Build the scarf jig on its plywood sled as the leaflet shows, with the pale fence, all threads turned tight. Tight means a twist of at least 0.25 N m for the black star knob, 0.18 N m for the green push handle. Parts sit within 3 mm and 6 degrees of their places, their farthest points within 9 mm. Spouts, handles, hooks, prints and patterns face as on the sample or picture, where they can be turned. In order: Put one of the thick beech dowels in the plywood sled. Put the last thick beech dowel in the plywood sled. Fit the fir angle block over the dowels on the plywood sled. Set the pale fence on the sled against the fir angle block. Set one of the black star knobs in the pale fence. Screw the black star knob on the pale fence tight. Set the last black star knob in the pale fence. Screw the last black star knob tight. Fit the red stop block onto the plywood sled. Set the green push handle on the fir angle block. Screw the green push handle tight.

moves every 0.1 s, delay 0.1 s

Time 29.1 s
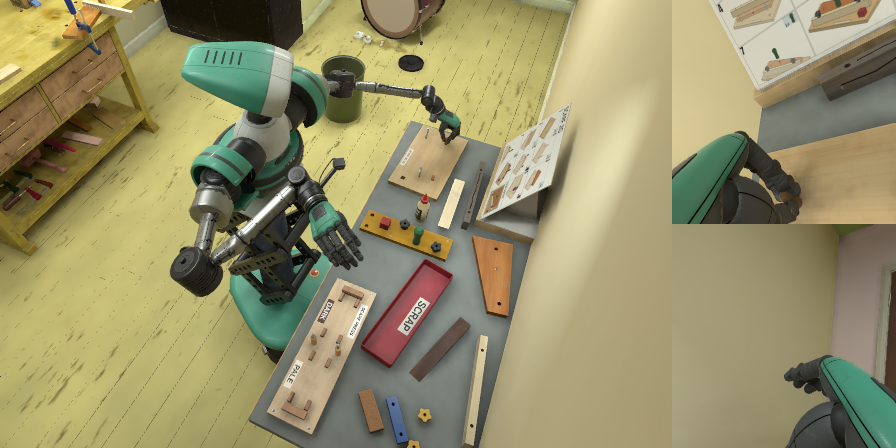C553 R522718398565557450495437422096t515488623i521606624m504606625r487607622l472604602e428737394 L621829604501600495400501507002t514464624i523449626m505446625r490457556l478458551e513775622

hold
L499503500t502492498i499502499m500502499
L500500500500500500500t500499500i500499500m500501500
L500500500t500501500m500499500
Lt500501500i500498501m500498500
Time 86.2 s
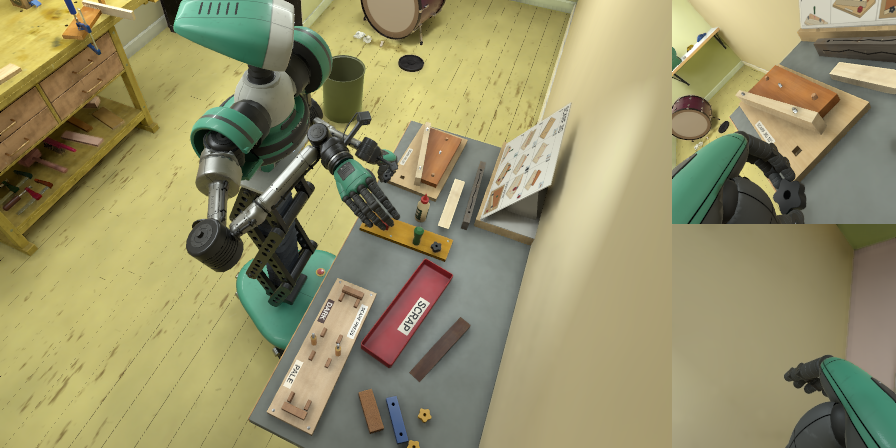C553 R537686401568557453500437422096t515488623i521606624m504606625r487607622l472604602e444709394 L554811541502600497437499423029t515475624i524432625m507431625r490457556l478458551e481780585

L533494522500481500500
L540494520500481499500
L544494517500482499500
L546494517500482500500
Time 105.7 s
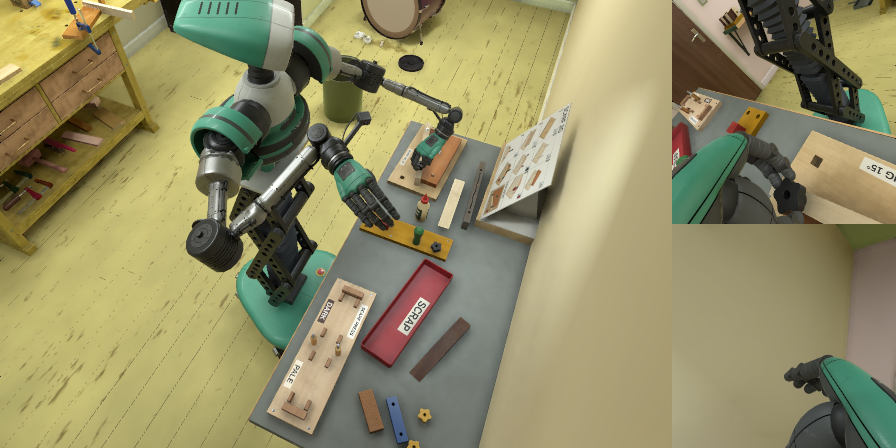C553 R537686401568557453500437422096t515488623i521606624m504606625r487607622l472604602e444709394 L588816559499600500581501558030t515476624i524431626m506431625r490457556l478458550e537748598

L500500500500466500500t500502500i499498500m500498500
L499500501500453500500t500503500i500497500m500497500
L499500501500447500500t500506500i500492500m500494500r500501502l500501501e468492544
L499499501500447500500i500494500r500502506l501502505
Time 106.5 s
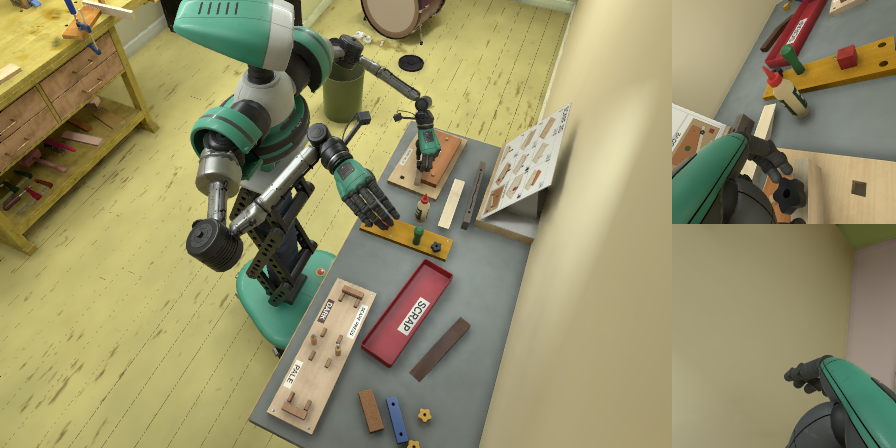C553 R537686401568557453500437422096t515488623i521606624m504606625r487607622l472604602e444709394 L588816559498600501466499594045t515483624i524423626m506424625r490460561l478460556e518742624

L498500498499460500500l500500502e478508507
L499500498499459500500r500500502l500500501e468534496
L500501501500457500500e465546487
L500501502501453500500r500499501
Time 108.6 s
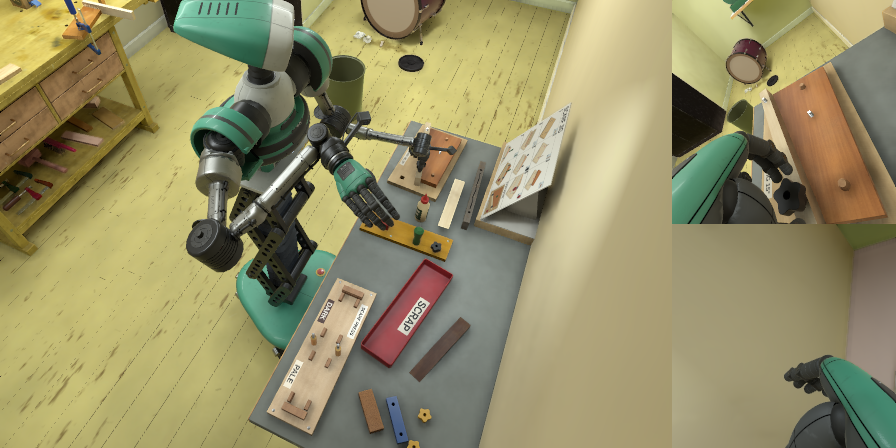C553 R537686401568557453500437422096t515488623i521606624m504606625r487607622l472604602e444709394 L588816558500600500480500402045t515483624i524423626m507424625r490460566l478461559e507778572

L500499500500502500500t500488500i500512500m500512500
L500500500499506500500t500489500i500511500m500511500
L500500500499513500500t500501500i500499500m500501500
L500500500500528500500t500497499i499500499m500501498r500500499e488500530
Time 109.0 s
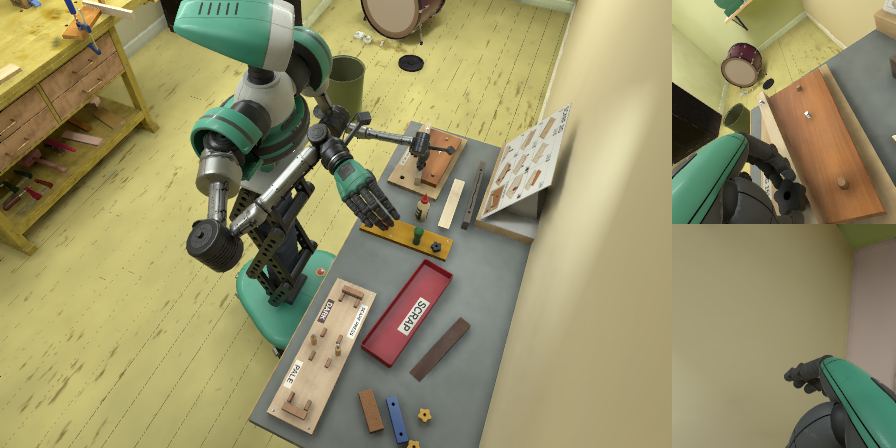C553 R537686401568557453500437422096t515488623i521606624m504606625r487607622l472604602e444709394 L588816559500600499474499403029t515476625i524432626m507432626r490460566l478461559e507778573

L500501500500543500500t501492498i499502499m499503498r500500497l501500498
L500500500500551500500t501489497i499505499m499505498
L500500501500553500500r500500497l501500497e482484558
L500500501500554500500t500490498i500505499m500506499r500500497
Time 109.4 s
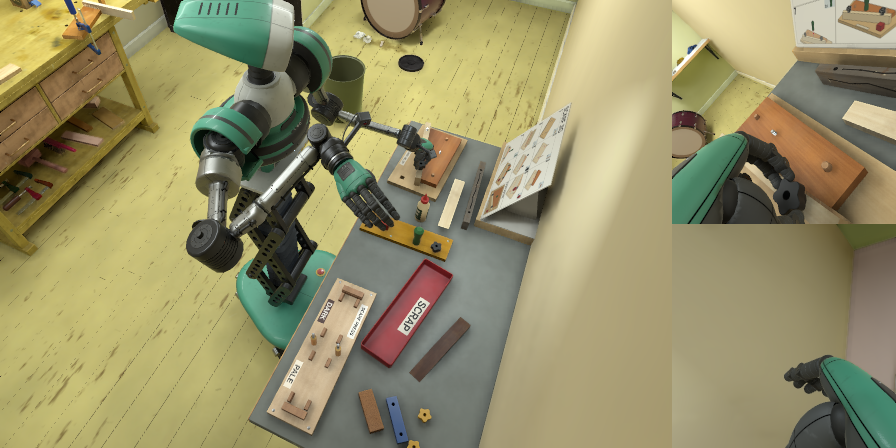C553 R537686401568557454500437422096t515488623i521606624m504606625r487607622l472604602e444709394 L588816558499600499430499429029t516475624i523432625m506431625r490460564l479461558e500777589

L500500501499554500500r500500497l500500498
L500500500499554500500t499490498r500500497l500500498
L500500500499554500500r500500497l500499498e512455551
L500500500499553500500
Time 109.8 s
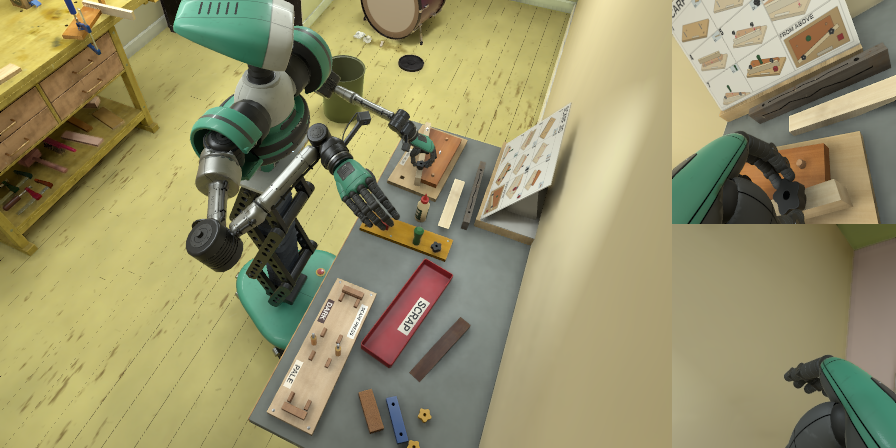C553 R537686401568557454500437422096t515488623i521606624m504606625r487607622l472604602e444709394 L588816559499600500400499508028t515475624i524432625m506432625r490460560l479460555e497765612

L500500500499551501500m500506498r500499498l500499498
L500500500499547501500
L501500501499543500500
L501500502499542500500r500499499l500499498
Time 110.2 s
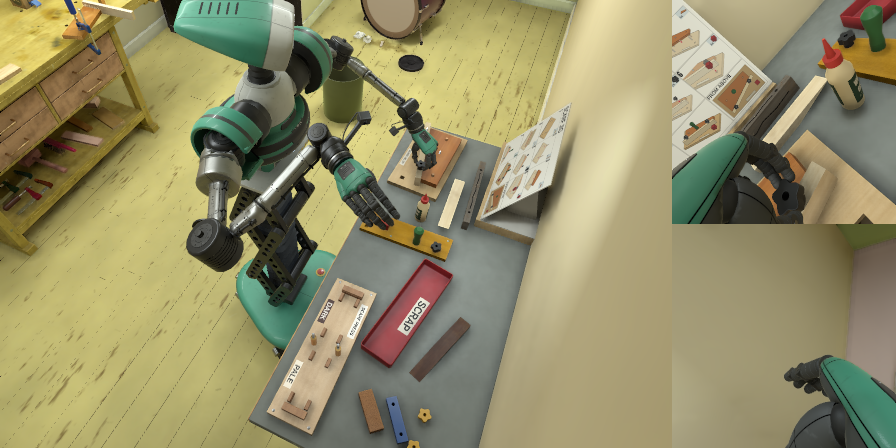C553 R537686401568557453500437422096t515488623i521606624m504606625r487607622l472604602e444709394 L587816559498600501430498572028t514475624i524432625m506432625r490459558l478459552e509745627

L501500502499543500500
L501500501499546501500
L500500500500550501500t499490498i499505499r499499499
L500500500500553500500
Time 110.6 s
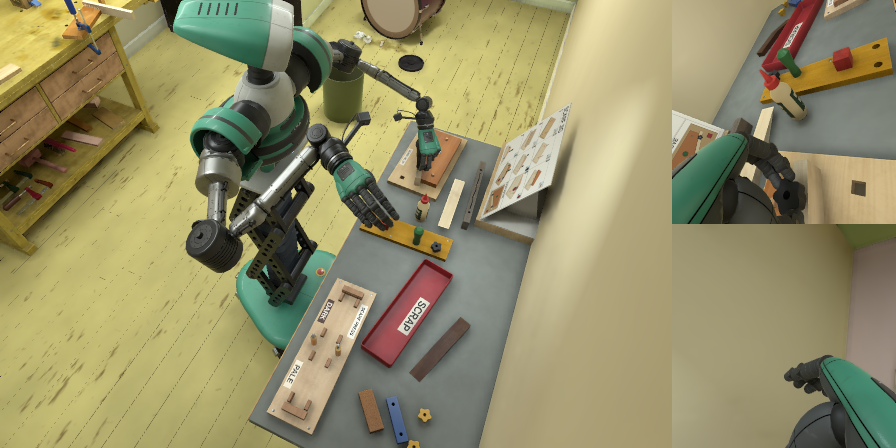C553 R537686401568557453500437422096t515488623i521606624m504606625r487607622l472604602e444709394 L588816559499600500487500599028t515475624i524432625m506432625r490458557l478458551e516745623

L501500500500554500500
L500500499500553501500
L500500499500547501500e531498464
L500500499500539500500
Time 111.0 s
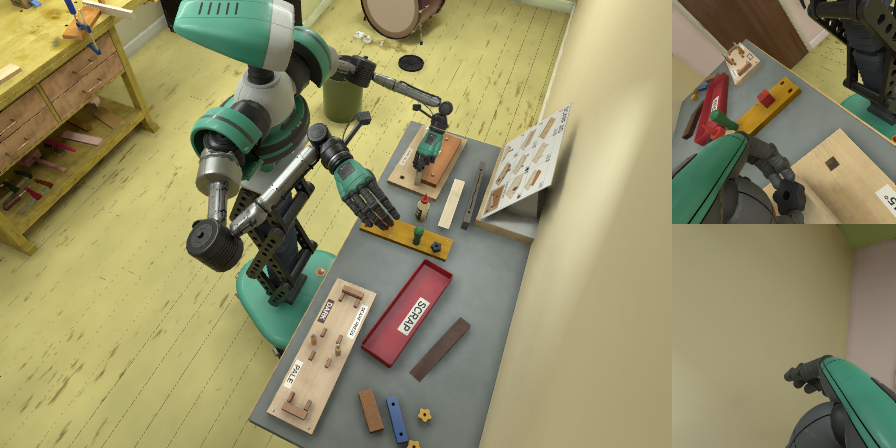C553 R537686401567557453500437422096t515488623i521606624m504606625r487607622l472604602e444709394 L588816559499600500559501581028t515476624i524433625m506432625r490458556l478458551e529750608

L501500500501527500500
L500500500501517500500
L500500500501508500500
hold
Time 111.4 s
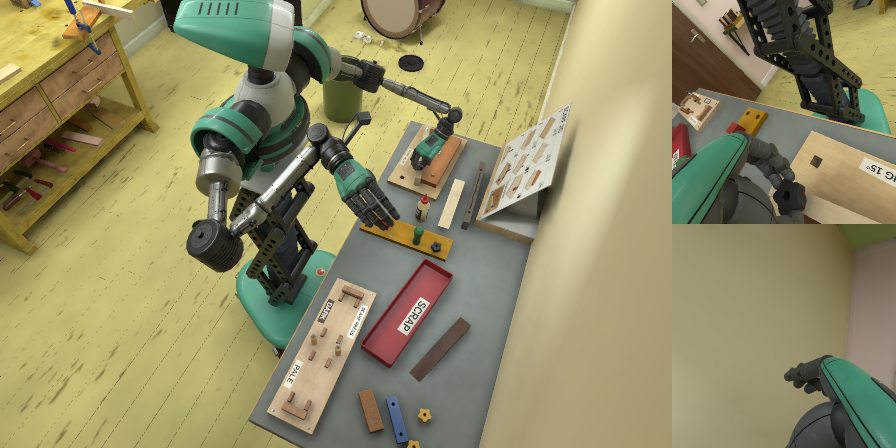C553 R537686401568557453500437422096t515488623i521606624m504606625r487607622l472604602e444709394 L588816559499600500583501555028t515476624i524432625m506432625r490458556l478458551e537748599

hold
L500500500500498500500t499494499i500502500m500503499
L500500499500496500500t500499500i500501500m500501500
L500500500500489500500t500501500i500499500m500499500
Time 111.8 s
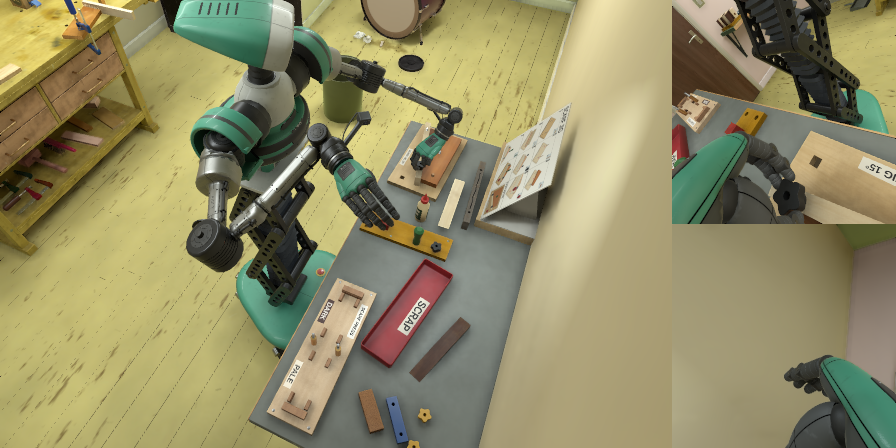C553 R537686401568557453500437422096t515488623i521606624m504606625r487607622l472604602e444709394 L588816559499600500583500556029t515476624i524432625m506432625r490458556l478458551e537748598

L500500500500481500500t500502500i500498500m500498500
L500500500500466500500t500502500i500497500m500498500
L500500500500453500500t500502500i500497500m500497500
L500500501500447500500t500505500i500494500m500494500r500502502l500501501
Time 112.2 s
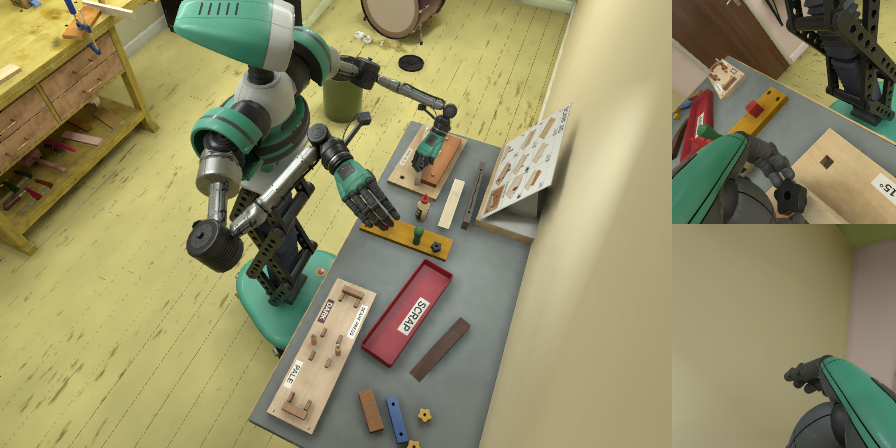C553 R537686401568557453500437422096t515488623i521606624m504606625r487607622l472604602e444709394 L588816558499600501564500577033t515478624i524430625m506430625r490458556l478458551e533749604

L500499502500446499500r500502506l501502506e467486542
L500499501500447499500i500496500l500501504
L500499500500448499500l500501503
L499500500499452499500m500499500r500500502l501502503
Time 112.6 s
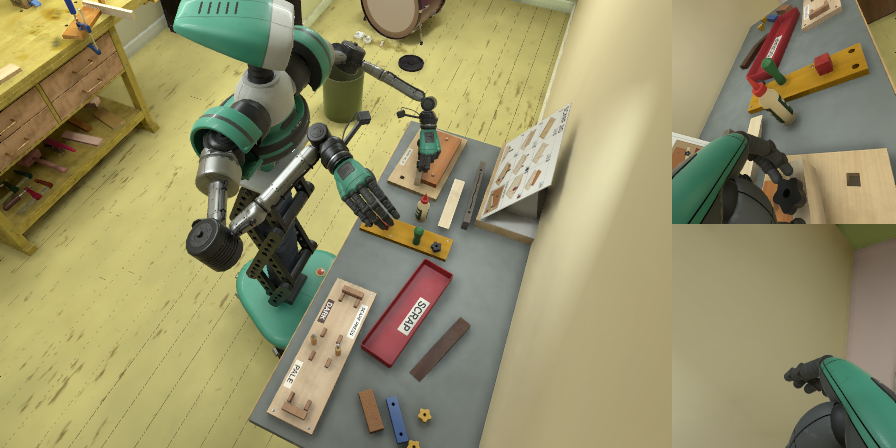C553 R537686401568557453500437422096t515488623i521606624m504606625r487607622l472604602e444709394 L588816559498600501493499600044t514483624i524424625m506424625r490460561l478460555e520745620

L499499499499457499500r500500502l501501503e485484518
L499500498499460499500r500500502e480506508
L499500498499459500500r500500502l500500502e474525499
L500500500500457500500r500500502
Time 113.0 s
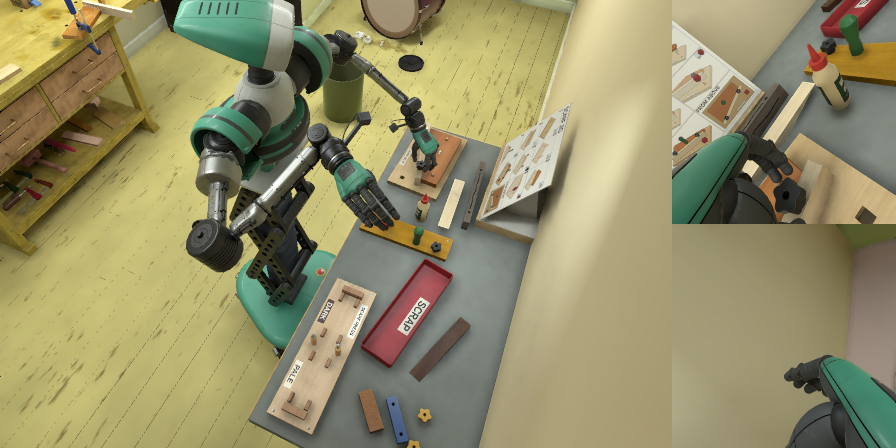C553 R537686401567557453500437422096t515488623i521606624m504606625r487607622l472604602e444709394 L587817559498600500429499570045t515483624i524424625m506423626r490460564l479461558e512740628

L501499501501453500500l500500501
L501500501501449499500
L500500500501447499500
L500500500501447500500
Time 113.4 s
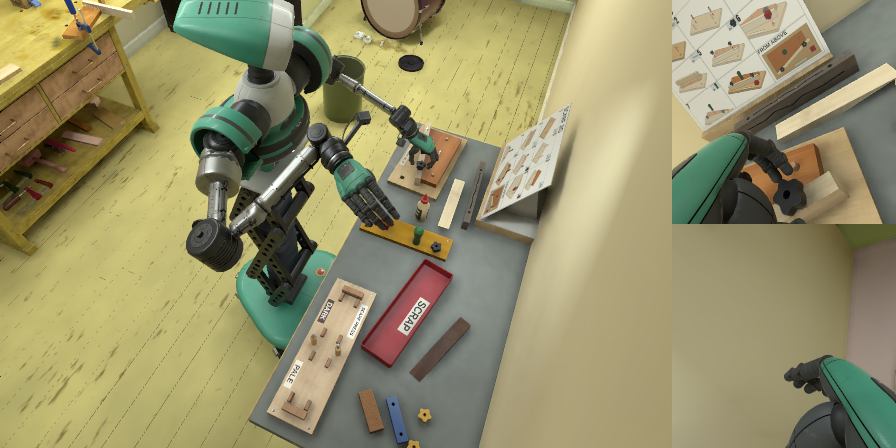C553 R537686401568557453500437422096t515488623i521606624m504606625r487607622l472604602e444709394 L587816559499600499400499510045t515483624i524424625m506423626r490460566l478461559e501757620

L500500499501447500500
L500500499501447500500
L499500498501447501500
L499500498500448501500e520515444
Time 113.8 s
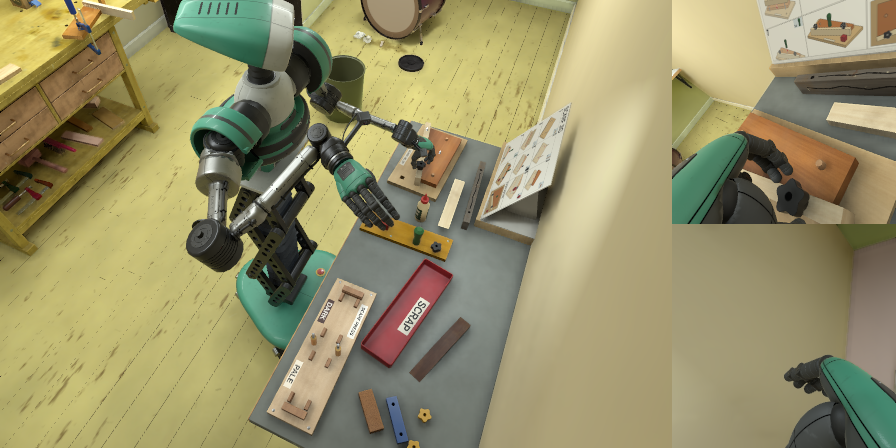C553 R537686401567557453500437422096t515488623i521606624m504606625r487607622l472604602e444709394 L588816559501600498421499438045t515483624i524424625m506423626r490460566l478461559e499773599

L499500497501454501500
L499500497501462501500
L499500498500473501500
L499500499500483501500
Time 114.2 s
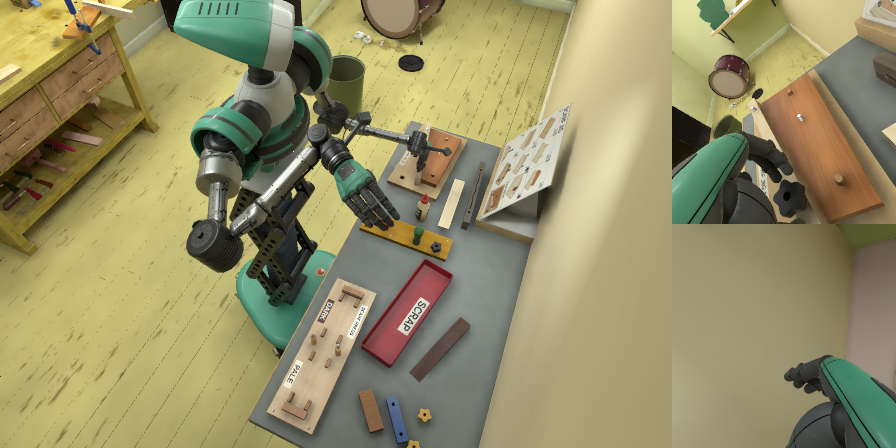C553 R537686401567557453500437422096t515488623i521606624m504606625r487607622l472604602e444709394 L588816558501600499472499404045t515483624i524424625m506423626r490460566l478461559e506778579

L500499499500492501500
hold
L500500500
hold
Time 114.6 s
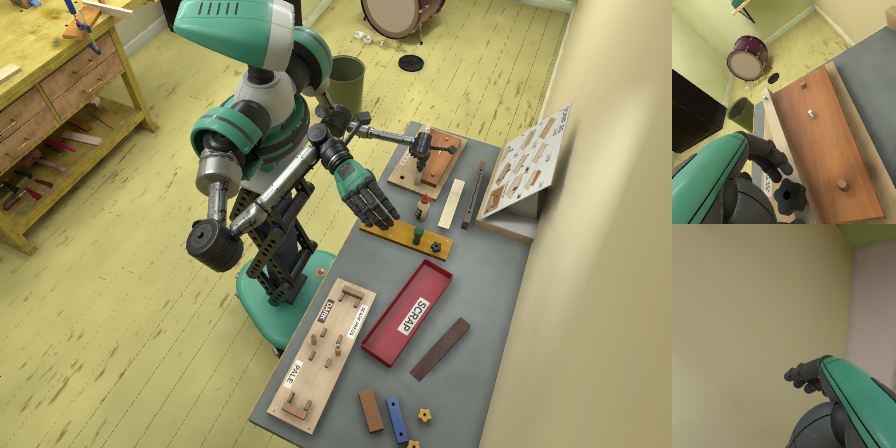C553 R537686401568557453500437422096t515488623i521606624m504606625r487607622l472604602e444709394 L588816558500600499482499402045t515483624i524424625m506423626r490460566l478461559e509778574

Lt500498500i500502500m500503500
Lt500492500i500508500m500508500
L500500500500502500500t500488500i500512500m500512500
L500500500500507500500t500489500i500512500m500511500
L500500500500513500500t501499499i500501499m500501499
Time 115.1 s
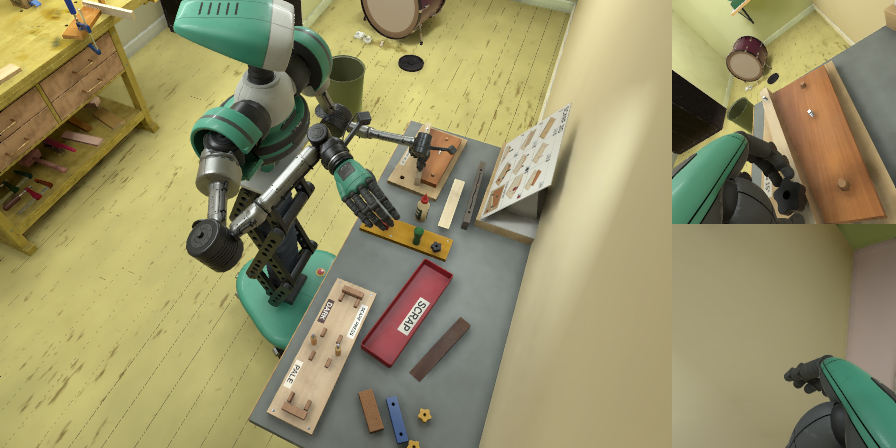C553 R537686401568557453500437422096t515488623i521606624m504606625r487607622l472604602e444709394 L588816558500600499481499402031t515476624i524431626m506430626r490460566l478461559e508778574

L500500500500528500500t501495498i499501499m500502498r500500499l501499499
L500500500500543500500t501490497i499503498m500504497r500500497l501499497e483496546
L500499500500552500500i499504499
L500499501500554500500t500489498i499505499m500506499r500500497l501500497
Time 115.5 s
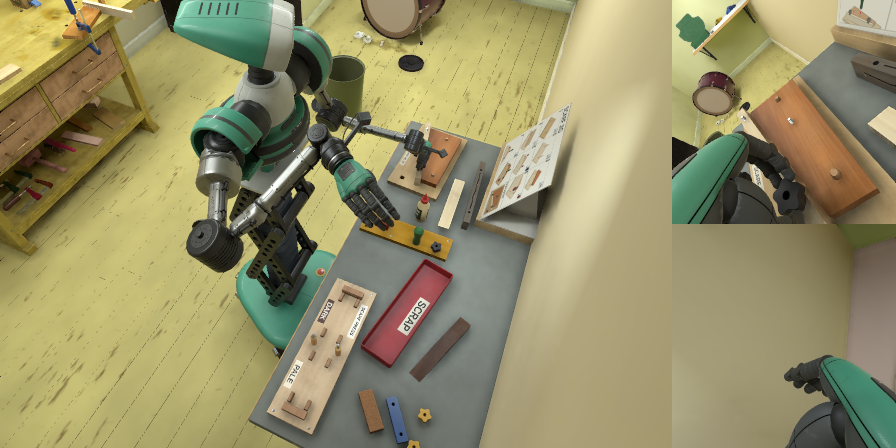C553 R537686401568557454500437422096t515488623i521606624m504606625r487607622l472604602e444709394 L588816558500600499446499416029t515476624i524432625m506431625r490460565l479461558e504777585

L500499501500554500500r500500497e487475559
L500499501499554499500l500500498
L500499500499554500500m500505498r500500497l500500498
L500500500499554500500
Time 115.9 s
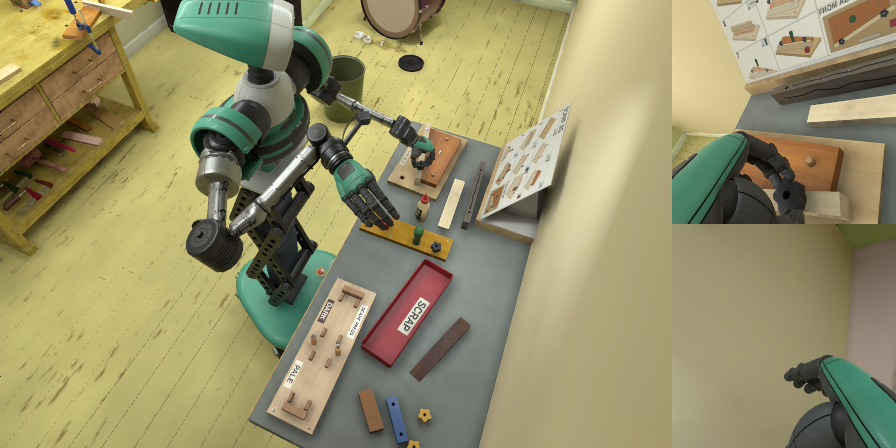C553 R537686401568557454500437422096t515488623i521606624m504606625r487607622l472604602e444709394 L588816559499600500402499479029t516475624i524432625m506432626r490460561l479460555e498768609

L500500500499553500500t499490498m500506498r500499497l500499498e522447542
L500500500499551500500
L500500500499545501500
L501499501499540501500r500499498l500499499
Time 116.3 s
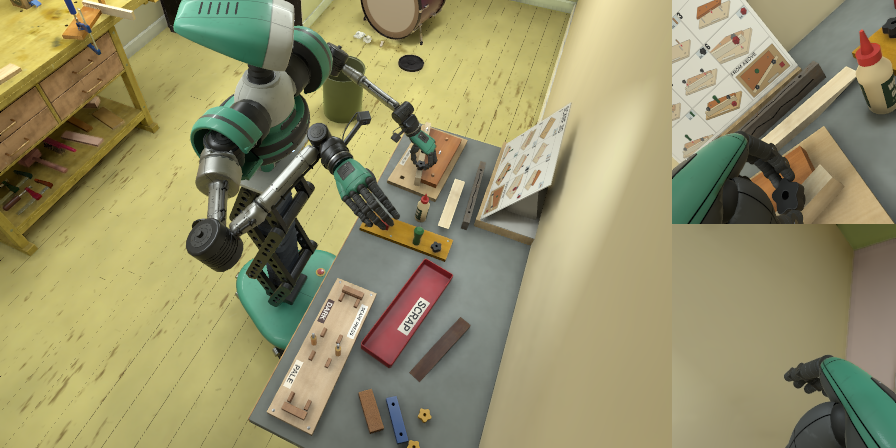C553 R537686401568557453500437422096t515488623i521606624m504606625r487607622l472604602e444709394 L587817559499600500415499553028t514475624i523432625m506431625r490459558l478460553e506747626

L501499502499537500500
L501500502499540500500
L501500501500544500500r500498499l500499499
L501500500499549500500
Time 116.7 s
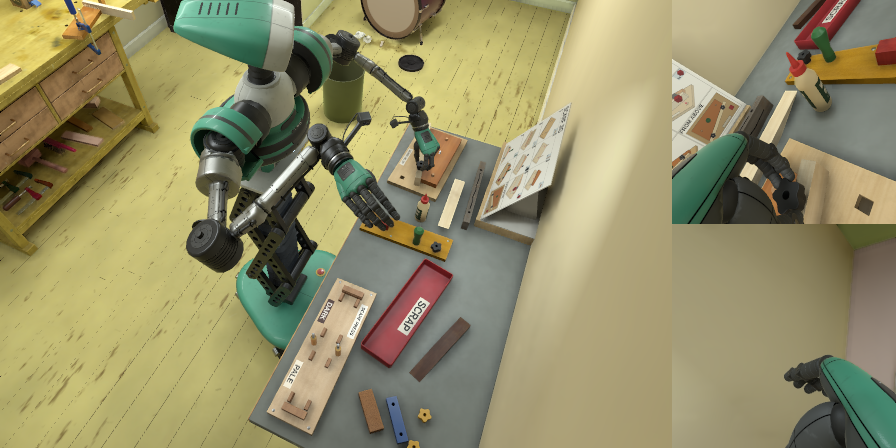C553 R537686401568557453500437422096t515488623i521606624m504606625r487607622l472604602e444709394 L587817559499600500457499590028t515475624i523432625m506431625r490458556l478459551e515740626

L500500500499552501500
L500500500500554501500
L500500499500555500500
L500499499500550500500e533500462
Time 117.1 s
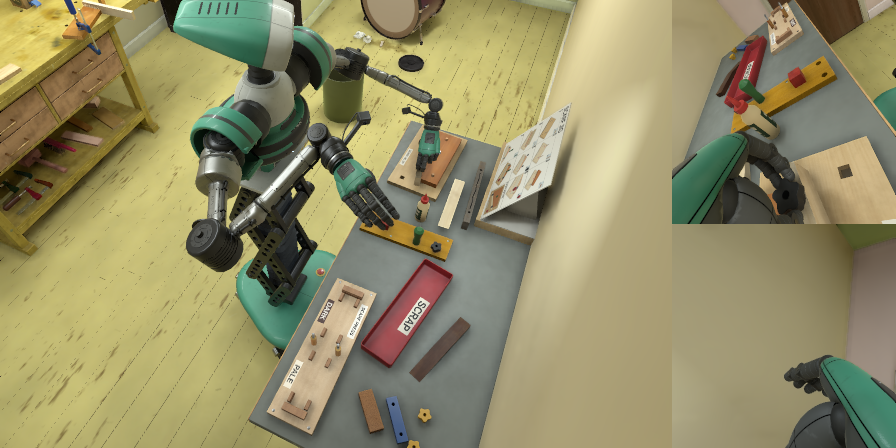C553 R537686401568557453500437422096t515488623i521606624m504606625r487607622l472604602e444709394 L587817559499600500519500598028t515475624i523432625m506431626r490457556l478458551e525748613

L500499499501543501500
L500499499501532500500
L500499499501521500500
L500499500501511500500
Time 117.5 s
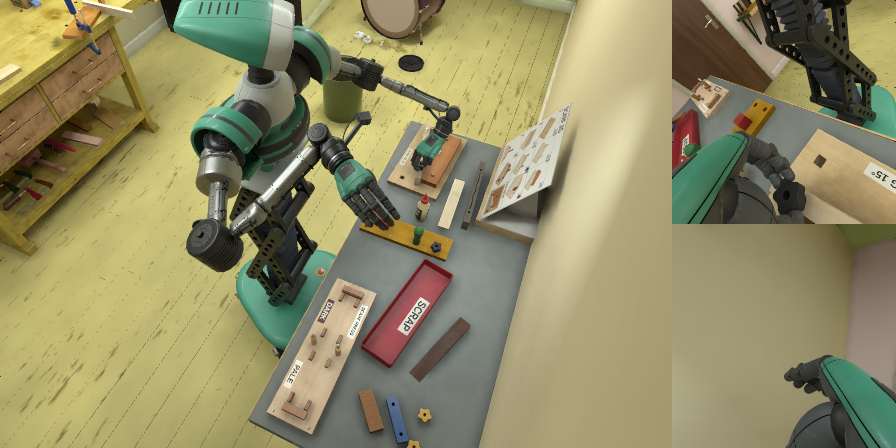C553 R537686401568557453500437422096t515488623i521606624m504606625r487607622l472604602e444709394 L588817559499600500576501565029t515475624i523432625m506432625r490457556l478458551e536748600

hold
L500500499500501500500t499492498i500504499m500505498
Lt499493498i500503499m500504498
hold
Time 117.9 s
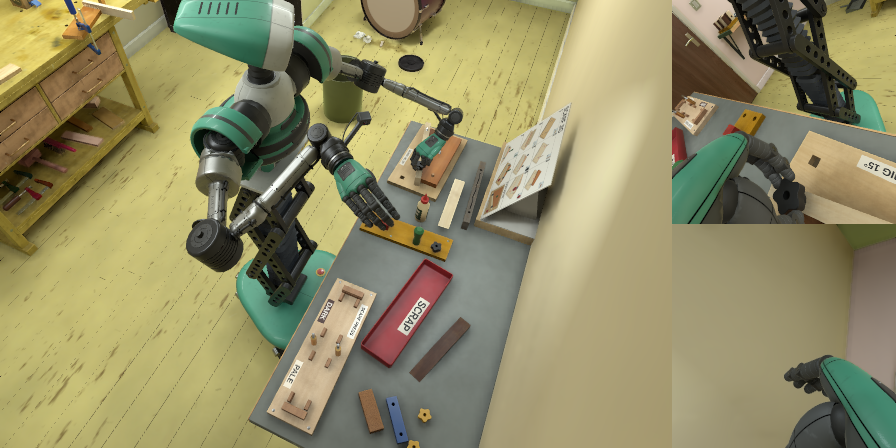C553 R537686401568557453500437422096t515488623i521606624m504606625r487607622l472604602e444709394 L588817559499600500584500554029t515475624i524432625m506432625r490457556l478458551e537748598

L500499500500499500500t499496500i500501500m500502500
L500499500500498500500t500499500i499500500m500500501
L500499500500493500500t500501500i500499500m500499500
L500500500500486500500t500501500i500498500m500499500
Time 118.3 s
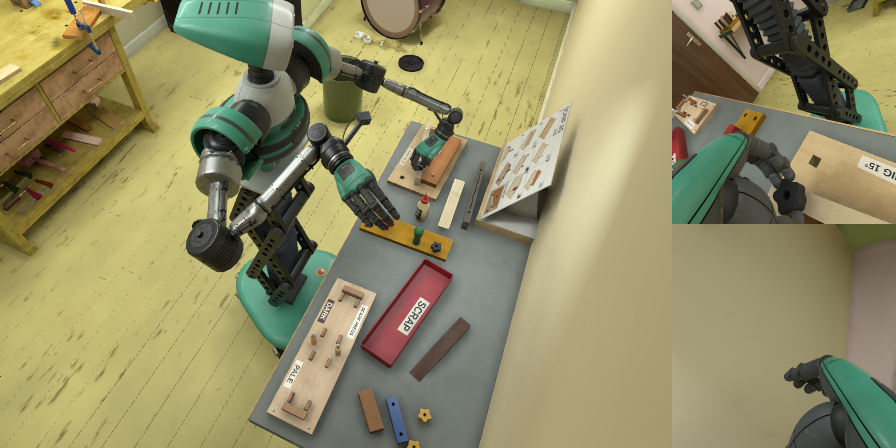C553 R537686401568557453500437422096t515488623i521606624m504606625r487607622l472604602e444709394 L588816559499600500584500555030t515476624i524431625m506431626r490457556l478458551e537748598

L500500500500473500500t500502500i500498500m500498500
L500500500500458500500t500503500i500497500m500497500
L499500501500449500500t500506500i500494500m500494500r500502504l501502503e470495542
L499500502500447500500t500505500l500501503
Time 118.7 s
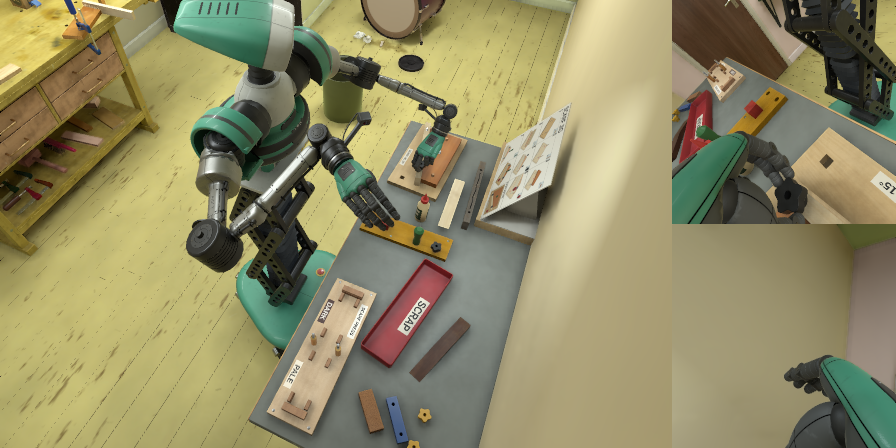C553 R537686401568557454500437422096t515488623i521606624m504606625r487607622l472604602e444709394 L588817558499600500565500576034t515478624i524429625m506429626r490457556l478458551e531749606

L499499501500447500500r500502507l500501503
L500499501500447499500r500500504l501503504
L500499500500450499500r500500504l501502504
L500500499499456499500
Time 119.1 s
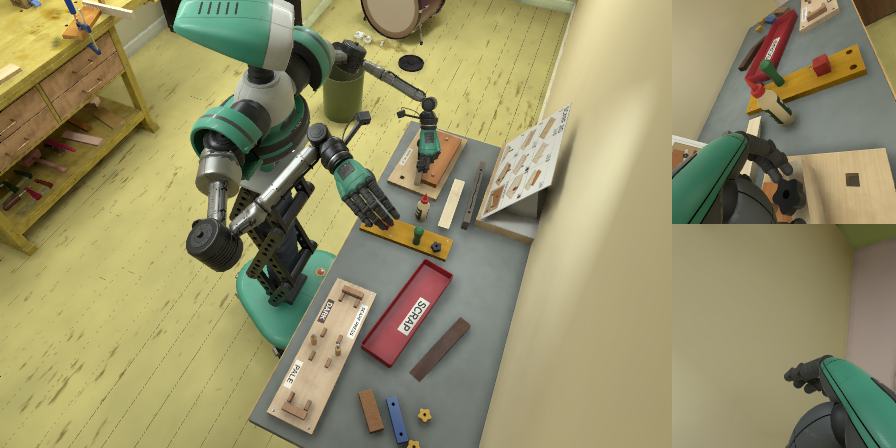C553 R537686401568557453500437422096t515488623i521606624m504606625r487607622l472604602e444709394 L588817559498600501485499599045t515483624i524424625m506424626r490459562l478460555e519743622

L499500499499461499500r500500502l500500502e490483514
L498500498499462500500r500500502e483505507
L499500498499461500500l500500502e475525500
L500501500500458500500r500501501
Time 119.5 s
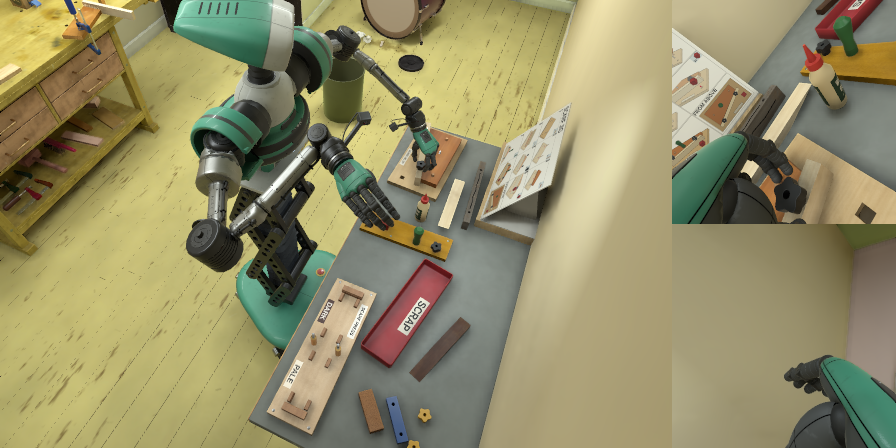C553 R537686401568557453500437422096t515488623i521606624m504606625r487607622l472604602e444709394 L587817559498600500437499578045t515483624i524424625m506424626r490459565l479461558e513737628

L501499501501453499500
L500499502501448499500
L500499501501446500500
L501500500501446500500
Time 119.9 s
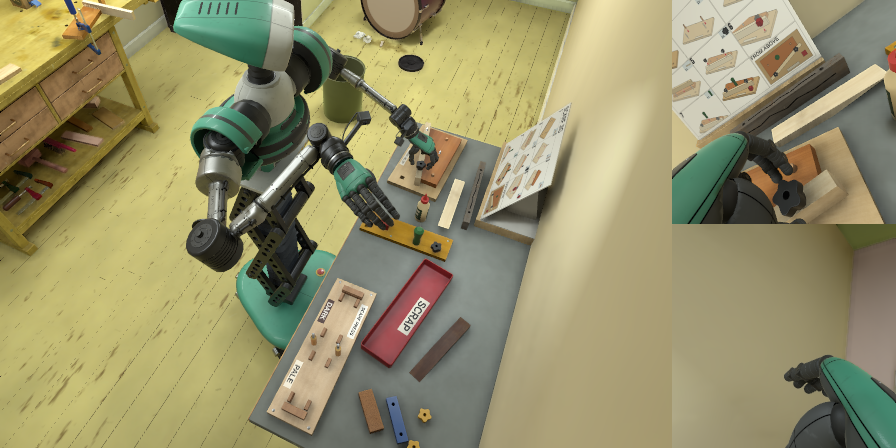C553 R537686401568557453500437422096t515488623i521606624m504606625r487607622l472604602e444709394 L587817559499600499401499516045t515483624i524424625m506424626r490460566l478461560e502755621

L500501499501447500500
L500501499501447501500
L499500498500447501500
L499500497500449501500e519515444
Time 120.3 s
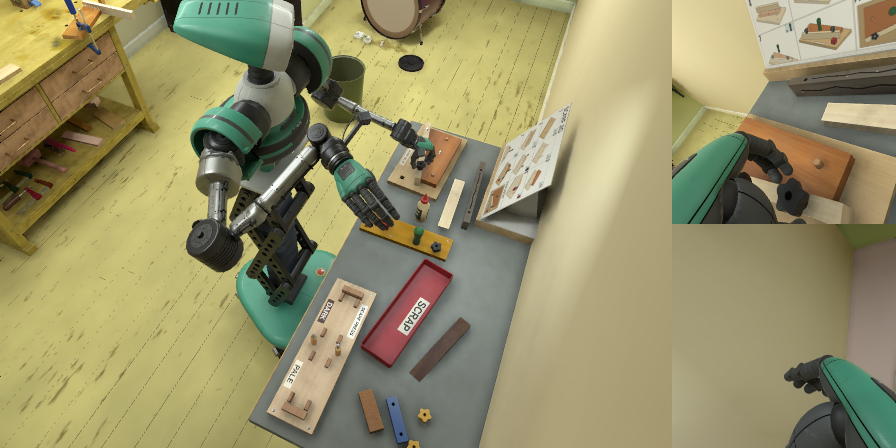C553 R537686401567557453500437422096t515488623i521606624m504606625r487607622l472604602e444709394 L588816559500600499418499443045t515483624i524424625m506424626r490460566l478461560e501772600

L499501497501455501500
L499500498501463501500
L499500498501475501500
L499500499500486501500
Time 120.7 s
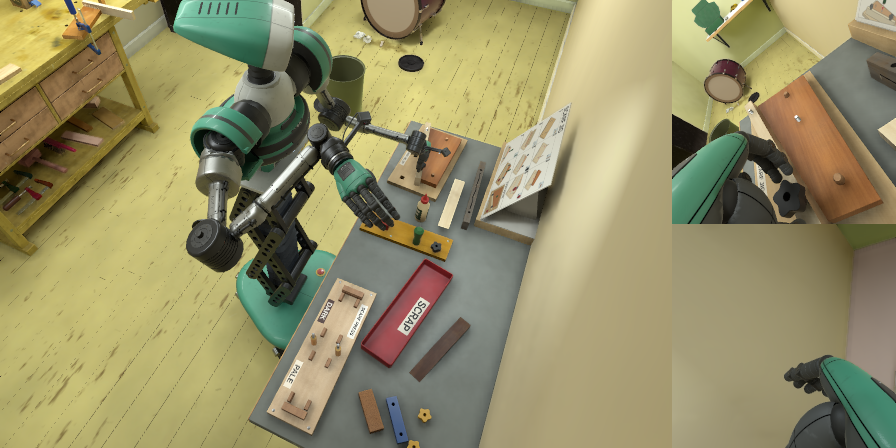C553 R537686401567557453500437422096t515488623i521606624m504606625r487607622l472604602e444709394 L588816559501600499469500405045t515483624i524424625m506424626r490460566l478461560e507777580

L499500500500494501500
hold
hold
hold
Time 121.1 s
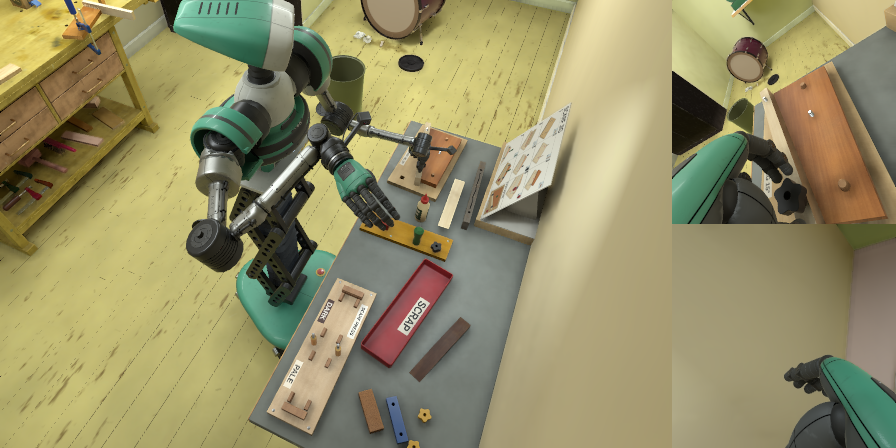C553 R537686401568557453500437422096t515488623i521606624m504606625r487607622l472604602e444709394 L588816559500600500481500402045t515483624i524424625m506424626r490460566l478461560e509777576

L500500499t500496500i500503500m500504499
L500500499500502500500t500491500i500509500m500510499
L500500500500507500500t500488500i500512500m500513500
L500500501500514500500t500489500i500511500m500510500
L500500500500530500500t500499499i499499499m500499499
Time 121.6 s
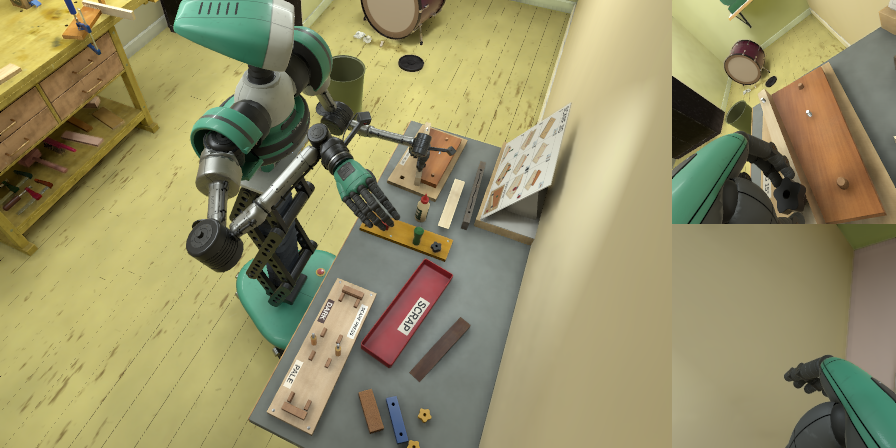C553 R537686401568557453500437422096t515488623i521606624m504606625r487607622l472604602e444709394 L588816558500600500479500402033t515478625i524429625m506430625r490460566l478461560e509777577

L500501500500545501500t501494498i499499499m500500498r500500497l501499498e484494548
L500500500500552500500t501490497i499501499m500502498
L500499500499554500500t501492498r500500497l501499497
L500499500499554500500t500490498i499506499m500506499r500500497e489472558
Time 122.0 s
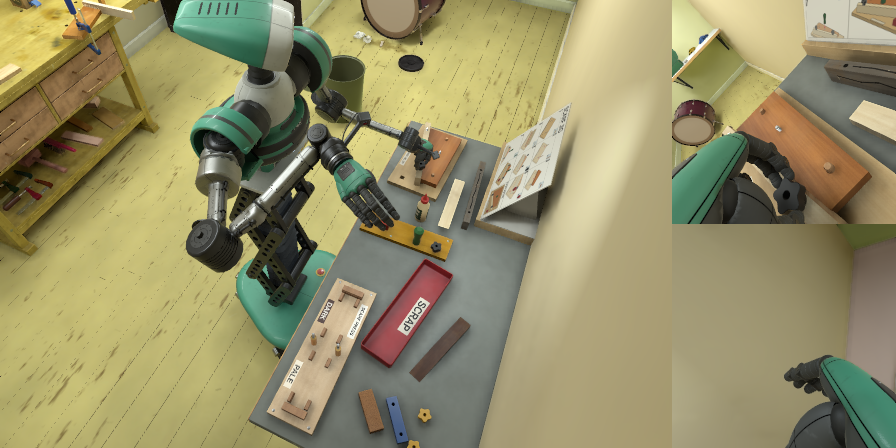C553 R537686401568557454500437422096t515488623i521606624m504606625r487607622l472604602e444709394 L588817558499600500429500430030t515475624i524431625m506431625r490460564l479460558e503775594

L500499501499554500500l500500498
L500500500499554500500r500500497l500500498
L500500500499554500500m500506498r500500497l500500498
L500500499499551500500
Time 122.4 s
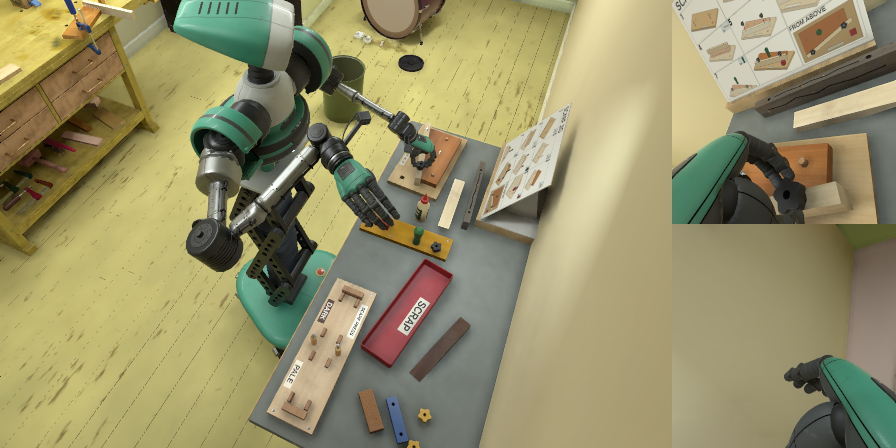C553 R537686401568557454500437422096t515488623i521606624m504606625r487607622l472604602e444709394 L587817559499600500400499500029t515475624i523431625m506431625r491460561l479460555e500761616

L500500499499548500500t500490498r500499497l500499498
L500500500499544501500
L501499501499539501500
L501500502499536500500r499499499l500499498
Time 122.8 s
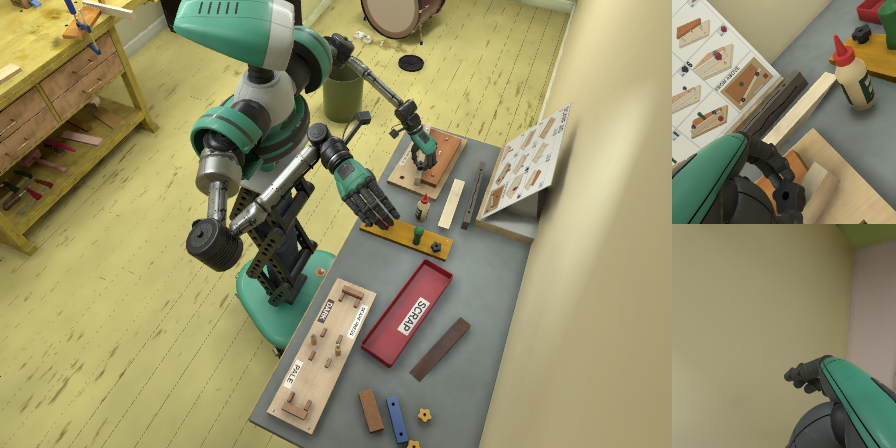C553 R537686401568557453500437422096t515488623i521606624m504606625r487607622l472604602e444709394 L587817559499600500424499565028t514475624i523432625m506431625r491459557l479459553e511741628

L501500501500538500500
L501500501500542500500
L500500500499546501500i500505499r500498499
L500500500499550501500
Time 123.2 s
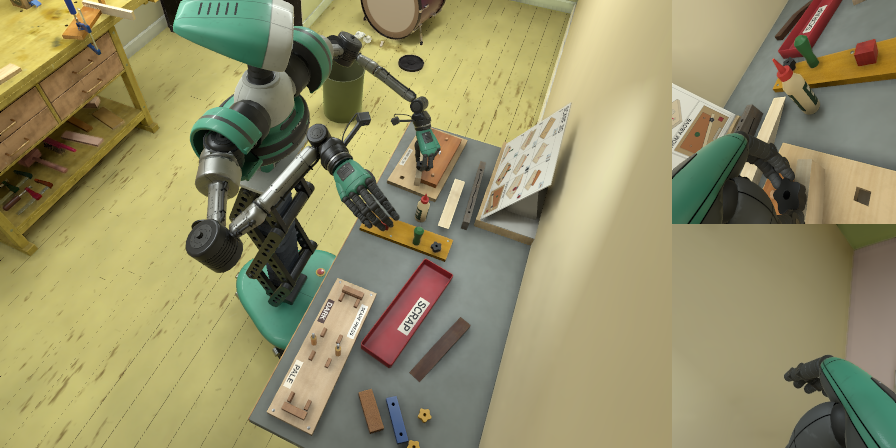C553 R537686401568557453500437422096t515488623i521606624m504606625r487607622l472604602e444709394 L588817559499600501470499595028t516475624i523431625m506431625r490458556l478458551e517741624

L500500500500553501500
L500500499500555500500
L500500499500552501500e534503459
L500499499501545501500
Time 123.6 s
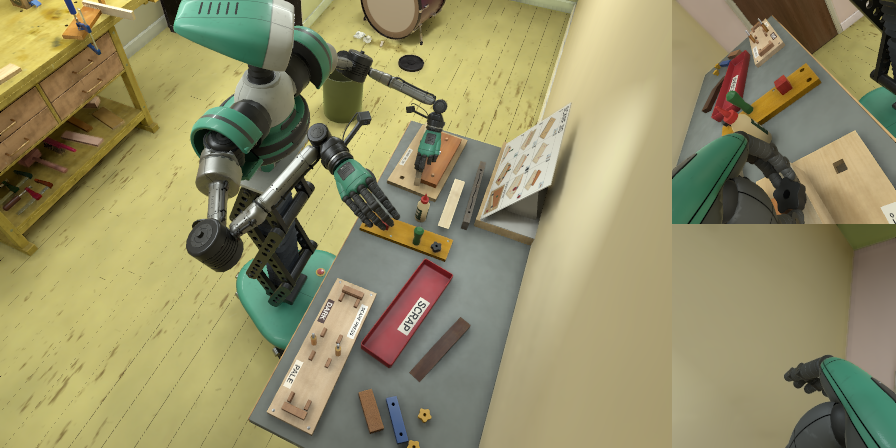C553 R537686401567557453500437422096t515488623i521606624m504606625r487607622l472604602e444709394 L588817559500600500542500591028t516475624i524431625m506431625r490457556l478458551e528748610

L500499500501535501500
L500499500501523500500
L499499500501513500500
L499500500501506500500t498492498
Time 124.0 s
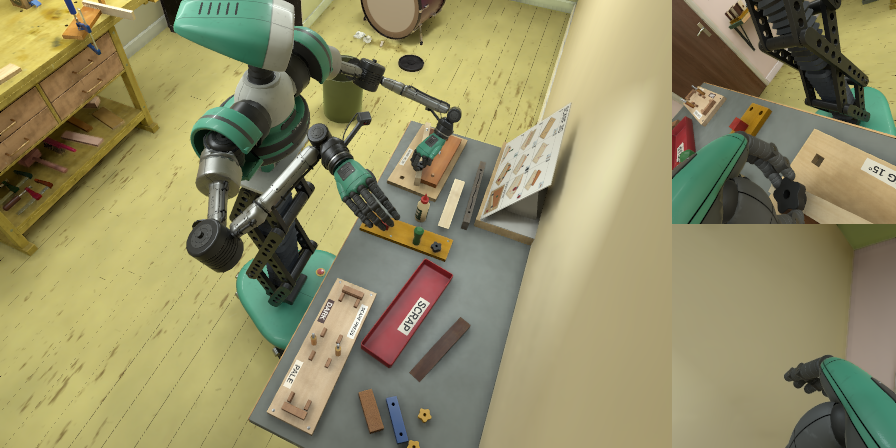C553 R537686401567557453500437422096t515488623i521606624m504606625r487607622l472604602e444709394 L588817559500600500581500558028t516474624i524431625m506431625r490457556l478458551e537748599

Lt498493498i499504499m500505498
Lt499494499m500504499
hold
Lt500496499i500502499m500503499
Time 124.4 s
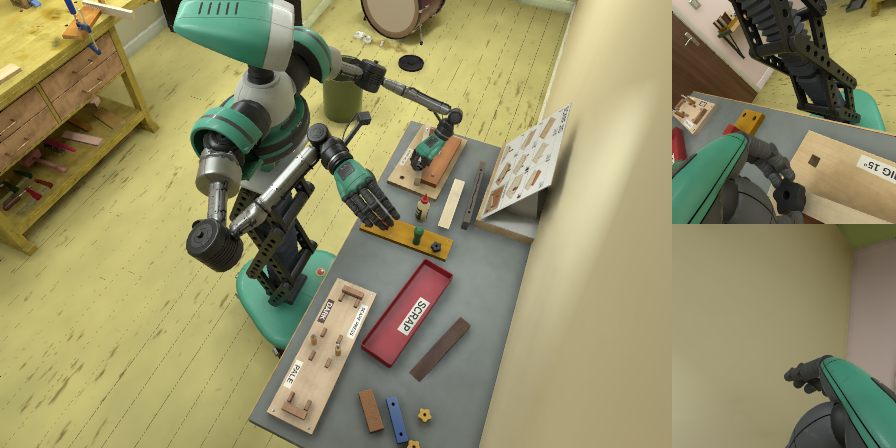C553 R537686401568557453500437422096t515488623i521606624m504606625r487607622l472604602e444709394 L588817559500600501584500554029t514475624i524432625m506431625r490457556l478458551e537748598

L500499499500498500500t500499500i500501500m500501500
L500499499500494500500t500501500i500499500m500499500
L500499500500487500500t500501500i500498500m500498500
L500500500500477500500t500502500i500497500m500498500
L500500500499462500500t500502500i500497500m500497500e480498530
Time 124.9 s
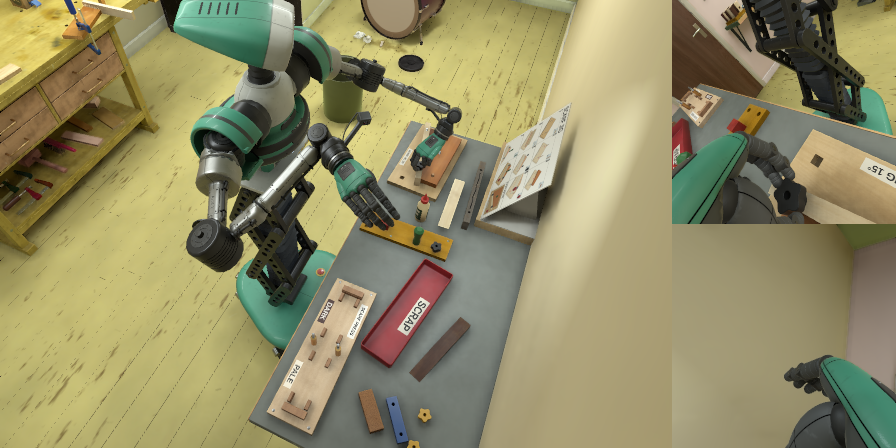C553 R537686401568557453500437422096t515488623i521606624m504606625r487607622l472604602e444709394 L588817558500600501581500559031t514477624i524431625m506430625r490457556l478458551e536748600

L499500501499451500500t500505500i500494500m500494500r500502502l500501502
L499499502500447500500r500501504l500501503
L499500501500447500500t501504500r500502507l501503504
L500499500500448499500l501501505
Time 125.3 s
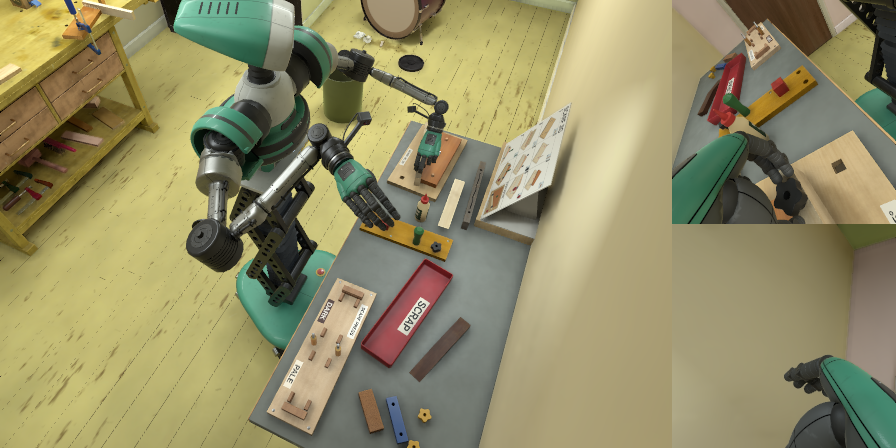C553 R537686401568557454500437422096t515488623i521606624m504606625r487607622l472604602e444709394 L588817559499600501527499596042t514481624i524425625m506424625r490458558l478459552e526746614

L500499500500450499500r500500504
L500500500499456499500r500500502l500500503
L499500499499462499500r500500502
L499500498499464500500l500500502e489495509
